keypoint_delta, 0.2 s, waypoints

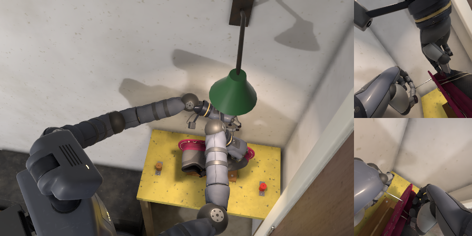R 232 1266 677, -9 99 11, 98 11 -16, 5, tips 17 32 106, 18 62 108, 6 43 74, -10 40 66, -21 39 60. L 247 1257 770, 52 83 -19, -82 55 15, 0, tips 17 -39 106, 19 -51 108, 7 -45 64, -10 -43 57, -22 -42 51. Base. Camera 1487, 1 83 55, 100 -1 0

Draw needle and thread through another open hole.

R500500500495499501504500499t500500501i500500500m500500500r500500500l500500500 L501501498499499495499499495t502489493i502510493m500500500r500500500l500500500 B500500500
